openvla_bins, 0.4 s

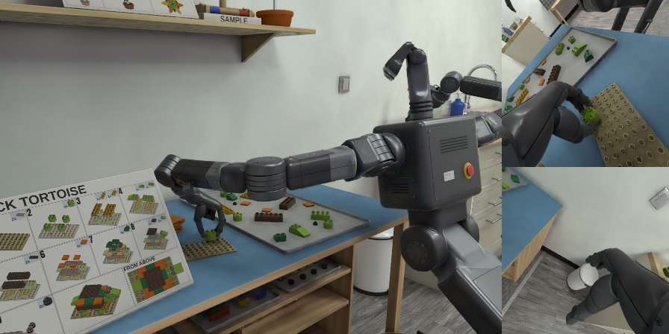R 677 -146 1703, 0 97 23, -58 -19 79, 96, tips 15 -12 123, 21 106 124, 4 106 125, -13 107 122, -28 104 102. L -120 193 1248, 1 97 23, -91 10 -41, 23, tips 15 -28 124, 25 -66 126, 6 -64 125, -10 -43 56, -22 -42 51. Base. Camera 1254, 0 -97 -23

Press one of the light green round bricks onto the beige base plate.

128 128 128 128 128 128 255 128 128 128 128 128 128 128 128 128 128 128 128 128 128 128 128 132 132 127 114 125 21 128 128 128 128 128 128 128 128 128 128 128 128 128 128 128 128 128 128
